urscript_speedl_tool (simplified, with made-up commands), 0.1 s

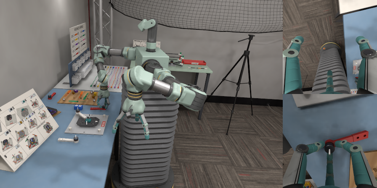R -249 783 1467, 0 100 0, -77 0 64, 32, tips 0 -24 147, 21 12 147, -21 12 147. L -5 506 760, 0 100 0, -95 0 -31, 142, tips 0 82 147, 71 -41 147, -71 -41 147. Base. Camera 810, 3 41 91, 100 -6 0

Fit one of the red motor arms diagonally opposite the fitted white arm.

right: speedl(in_tool([0.000, 0.000, 0.000, 0.00, 0.00, 0.00]), a=5)
right: rq_move(214)
right: set_thumb([0.000, 0.031, 0.000])
right: set_index([-0.029, -0.017, 0.000])
right: set_middle([0.026, -0.015, 0.001])
left: speedl(in_tool([0.000, 0.000, 0.000, 0.00, 0.00, 0.00]), a=5)
left: rq_move(0)
left: set_thumb([0.000, 0.000, 0.000])
left: set_index([0.000, 0.000, 0.000])
left: set_middle([0.000, 0.000, 0.000])
set_base([0.000, 0.000, 0.00])
